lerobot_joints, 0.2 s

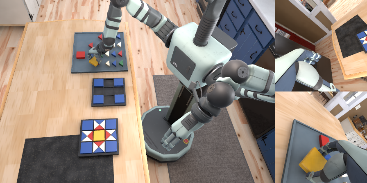R joints 137 24 -11 124 34 21 44, 415 -449 58, 1 0 -100, 39 -92 0, 52, tips 13 6 105, 20 71 106, 5 70 105, -8 36 47. L joints 172 45 46 104 73 -26 -39, 474 282 412, -1 1 -100, -100 0 1, 81, tips 13 10 103, 18 -89 104, 3 -89 105, -11 -90 102. Torso joints 827. Base. Camera 760 390 1021, -38 -42 -82, -82 57 8
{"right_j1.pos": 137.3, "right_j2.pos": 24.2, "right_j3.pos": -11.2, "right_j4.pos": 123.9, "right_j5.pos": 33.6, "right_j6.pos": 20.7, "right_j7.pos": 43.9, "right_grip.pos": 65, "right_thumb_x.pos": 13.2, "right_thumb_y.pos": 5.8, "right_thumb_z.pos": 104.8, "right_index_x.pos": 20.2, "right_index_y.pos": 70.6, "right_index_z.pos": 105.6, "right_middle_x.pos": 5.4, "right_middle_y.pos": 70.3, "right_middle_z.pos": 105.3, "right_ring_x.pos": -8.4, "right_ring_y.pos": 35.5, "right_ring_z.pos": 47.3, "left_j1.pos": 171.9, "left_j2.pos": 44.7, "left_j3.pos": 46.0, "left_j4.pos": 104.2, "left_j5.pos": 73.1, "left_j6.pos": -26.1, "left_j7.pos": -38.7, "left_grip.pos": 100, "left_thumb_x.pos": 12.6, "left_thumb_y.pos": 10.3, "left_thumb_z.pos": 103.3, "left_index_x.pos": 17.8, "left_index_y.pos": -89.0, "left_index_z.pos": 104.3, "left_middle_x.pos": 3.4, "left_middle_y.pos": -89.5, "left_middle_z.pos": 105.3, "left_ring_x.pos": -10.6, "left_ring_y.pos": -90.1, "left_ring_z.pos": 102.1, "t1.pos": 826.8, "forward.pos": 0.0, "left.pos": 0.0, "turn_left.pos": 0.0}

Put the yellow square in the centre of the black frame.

{"right_j1.pos": 136.0, "right_j2.pos": 18.3, "right_j3.pos": -4.7, "right_j4.pos": 129.6, "right_j5.pos": 34.0, "right_j6.pos": 25.3, "right_j7.pos": 45.1, "right_grip.pos": 46, "right_thumb_x.pos": 12.8, "right_thumb_y.pos": 14.7, "right_thumb_z.pos": 104.6, "right_index_x.pos": 19.6, "right_index_y.pos": 66.9, "right_index_z.pos": 105.5, "right_middle_x.pos": 5.3, "right_middle_y.pos": 66.0, "right_middle_z.pos": 105.1, "right_ring_x.pos": -8.3, "right_ring_y.pos": 35.1, "right_ring_z.pos": 47.6, "left_j1.pos": 172.8, "left_j2.pos": 44.7, "left_j3.pos": 46.0, "left_j4.pos": 104.3, "left_j5.pos": 73.1, "left_j6.pos": -26.1, "left_j7.pos": -38.7, "left_grip.pos": 100, "left_thumb_x.pos": 12.6, "left_thumb_y.pos": 10.3, "left_thumb_z.pos": 103.3, "left_index_x.pos": 17.8, "left_index_y.pos": -89.0, "left_index_z.pos": 104.3, "left_middle_x.pos": 3.4, "left_middle_y.pos": -89.5, "left_middle_z.pos": 105.3, "left_ring_x.pos": -10.6, "left_ring_y.pos": -90.1, "left_ring_z.pos": 102.1, "t1.pos": 826.8, "forward.pos": 0.0, "left.pos": 0.0, "turn_left.pos": 0.0}
